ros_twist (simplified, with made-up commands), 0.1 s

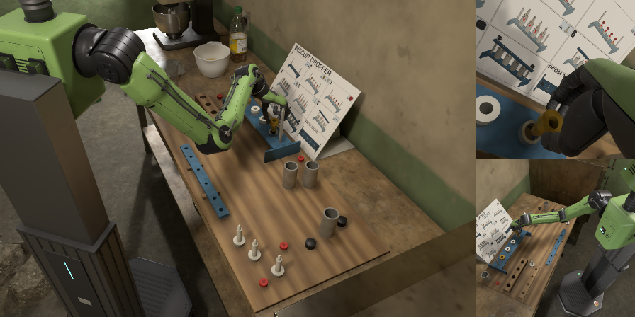R 504 -460 135, -8 -6 -100, 55 -83 0, 27, tips 15 26 124, 24 68 125, 6 68 125, -11 43 55. Base. Camera -633 -687 969, 71 23 -66, 31 -95 0

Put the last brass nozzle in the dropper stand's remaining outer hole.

twist: {linear: {x: 0.000, y: 0.000, z: -0.030}, angular: {x: 0.00, y: 0.00, z: 0.00}}
gripper: {position: 0.012}
thumb: {thumb_x: 0.000, thumb_y: 0.000, thumb_z: 0.000}
index: {index_x: 0.000, index_y: 0.000, index_z: 0.000}
middle: {middle_x: 0.000, middle_y: 0.000, middle_z: 0.000}
ring: {ring_x: 0.000, ring_y: 0.000, ring_z: 0.000}
cmd_vel: {linear: {x: 0.000, y: 0.000}, angular: {z: 0.00}}
